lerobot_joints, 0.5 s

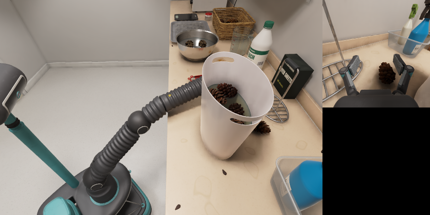R joints 20 38 41 -80 68 -112, 691 -455 1002, 6 -99 -9, -99 -7 14, 86. Torso joints 144. Camera 87 -548 1494, 45 54 -71, 74 -67 -5
{"j1.pos": 19.9, "j2.pos": 38.1, "j3.pos": 40.7, "j4.pos": -80.1, "j5.pos": 68.3, "j6.pos": -112.5, "grip.pos": 90, "t1.pos": 144.5}

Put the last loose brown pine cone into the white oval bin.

{"j1.pos": 20.5, "j2.pos": 38.1, "j3.pos": 41.5, "j4.pos": -80.8, "j5.pos": 68.8, "j6.pos": -111.6, "grip.pos": 90, "t1.pos": 144.5}
